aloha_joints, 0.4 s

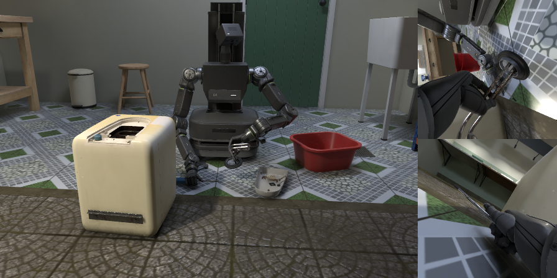R joints 16 17 -41 61 -84 -20 130, 584 -135 -5, 57 21 -80, 82 -9 56, 0, tips 54 81 67, 19 39 47, 5 25 51, -8 21 48, -23 31 59. L joints 43 33 -53 86 92 -58 -118, 544 49 180, 59 -40 -70, 63 77 9, 0, tips 15 -32 103, 18 -47 105, 2 -41 103, -10 -37 101, -23 -42 92. Torso joints 49. Base. Camera 2111 3 779, -95 -5 -31, -5 100 0
[0.754, 0.567, -0.922, 1.506, 1.600, -1.015, -2.068, 0.00, 0.015, -0.032, 0.103, 0.018, -0.047, 0.105, 0.002, -0.041, 0.103, -0.010, -0.037, 0.101, -0.023, -0.042, 0.092, 0.286, 0.289, -0.724, 1.057, -1.459, -0.357, 2.269, 0.00, 0.054, 0.081, 0.067, 0.019, 0.039, 0.047, 0.005, 0.025, 0.051, -0.008, 0.021, 0.048, -0.023, 0.031, 0.059, 0.049, 0.000, 0.000, 0.000]

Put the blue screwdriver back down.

[0.749, 0.551, -0.861, 1.380, 1.738, -1.062, -1.881, 0.00, 0.017, -0.072, 0.073, 0.016, -0.026, 0.094, 0.004, -0.030, 0.097, -0.009, -0.036, 0.101, -0.021, -0.041, 0.091, 0.286, 0.297, -0.737, 1.056, -1.505, -0.364, 2.347, 0.00, 0.054, 0.081, 0.066, 0.019, 0.041, 0.046, 0.004, 0.028, 0.049, -0.009, 0.024, 0.044, -0.023, 0.032, 0.056, 0.049, 0.000, 0.000, 0.000]
